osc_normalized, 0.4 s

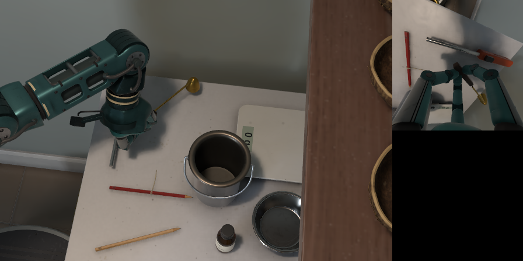R 330 -312 59, 16 -8 -98, 97 -19 18, 5, tips 0 -6 148, 17 10 152, -5 3 151. Camera -213 -483 1183, 44 4 -90, 12 -99 2

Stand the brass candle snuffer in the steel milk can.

[0.111, -0.101, 0.077, 0.013, -0.184, -0.229, 0.77, 0.000, 0.000, 0.000, 0.000, 0.000, 0.000, 0.000, 0.000, 0.000]
